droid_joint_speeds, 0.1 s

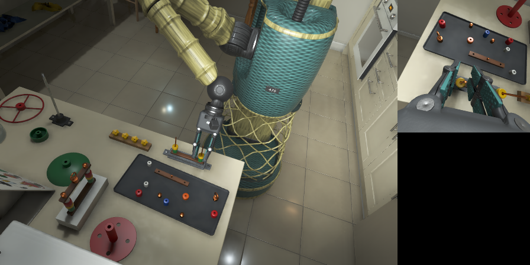R joints 143 45 37 137 67 54 95, 635 -196 79, 57 -1 -82, -2 -100 0, 28. Torso joints 451. Base. Camera 1188 -121 818, -65 -11 -75, -30 95 11

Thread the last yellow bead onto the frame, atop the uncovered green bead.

[0.00, 0.00, 0.00, 0.00, 0.00, 0.00, 0.00, 0.70, 0.000, 0.000, 0.000, 0.00]
